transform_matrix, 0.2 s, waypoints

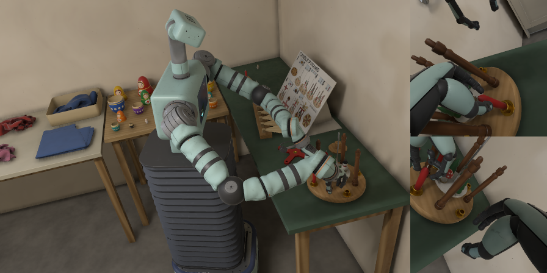R 574 -274 942, -1 0 -100, 72 70 0, 35, tips 12 15 104, 18 63 106, 4 63 105. L 517 -131 900, 3 0 -100, -90 43 -3, 9, tips 13 -24 105, 13 -55 105, 5 -36 61. Base. Camera 417 -1263 1897, -22 79 -57, 97 16 -16
right matrix: -0.696 0.718 -0.005 0.574 0.718 0.696 0.002 -0.274 0.005 -0.002 -1.000 0.942; gripper: 0.035; thumb: 0.012 0.015 0.104; index: 0.018 0.063 0.106; middle: 0.004 0.063 0.105
left matrix: -0.433 -0.901 0.030 0.517 -0.901 0.433 -0.001 -0.131 -0.012 -0.027 -1.000 0.900; gripper: 0.009; thumb: 0.013 -0.024 0.105; index: 0.013 -0.055 0.105; middle: 0.005 -0.036 0.061
base: 0.000 0.000 0.000

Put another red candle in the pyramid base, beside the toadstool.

right matrix: -0.696 0.718 -0.005 0.574 0.718 0.696 0.000 -0.274 0.004 -0.003 -1.000 0.942; thumb: 0.013 0.015 0.104
left matrix: -0.433 -0.901 0.030 0.518 -0.901 0.433 -0.001 -0.131 -0.012 -0.027 -1.000 0.915; gripper: 0.002; thumb: 0.013 -0.029 0.105; index: 0.013 -0.052 0.105; middle: 0.005 -0.036 0.063
